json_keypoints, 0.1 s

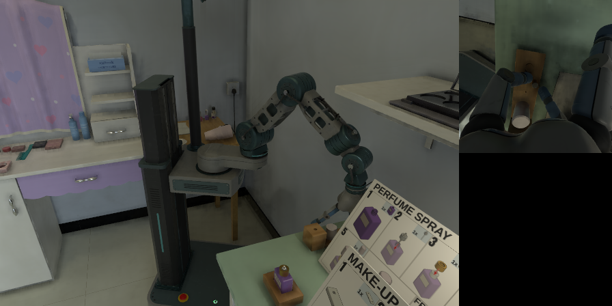R 577 -258 32, 11 -1 -99, -11 -99 0, 23, tips 0 -21 158, 124 0 138, 0 21 157, -124 0 138. Base. Camera 306 -1122 731, -14 88 -45, 99 16 -1
{"arm": {"points": [563.8, -256.7, 150.9, 578.9, -237.0, 31.6, 574.1, -279.3, 31.6], "thumb": [0.0, -20.8, 157.6], "index": [123.7, 0.0, 138.5], "middle": [0.0, 20.7, 157.1], "ring": [-124.5, 0.0, 137.7]}, "base": [0.0, 0.0, 0.000]}

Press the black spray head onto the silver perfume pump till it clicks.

{"arm": {"points": [563.8, -256.6, 151.2, 578.8, -239.4, 31.9, 574.5, -277.0, 31.9], "thumb": [0.0, -15.8, 157.6], "index": [123.5, 0.0, 138.8], "middle": [0.0, 16.7, 157.1], "ring": [-124.2, 0.0, 137.5]}}
